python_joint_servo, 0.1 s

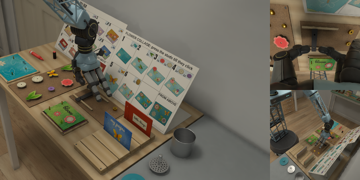R joints 0 69 2 70 -8 42 105, 872 12 886, -1 -5 -100, -13 -99 5, 23, tips 0 -27 157, 30 121 161, 0 20 159, -30 124 157. Torso joints 701. Base. Camera 110 -757 1666, 67 45 -59, 61 -79 10
arm.servo_j([-0.009, 1.199, 0.042, 1.228, -0.135, 0.733, 1.826])
arm.gripper.move(0.023)
arm.move_thumb(0.000, -0.027, 0.157)
arm.move_index(0.030, 0.121, 0.161)
arm.move_middle(0.000, 0.020, 0.159)
arm.move_ring(-0.030, 0.124, 0.157)
torso.move(0.701)
base.move(0.000, 0.000, 0.000)

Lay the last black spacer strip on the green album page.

arm.gripper.move(0.024)
arm.move_thumb(0.000, -0.025, 0.158)
arm.move_index(0.030, 0.124, 0.158)
arm.move_middle(0.000, 0.022, 0.160)
arm.move_ring(-0.030, 0.124, 0.156)
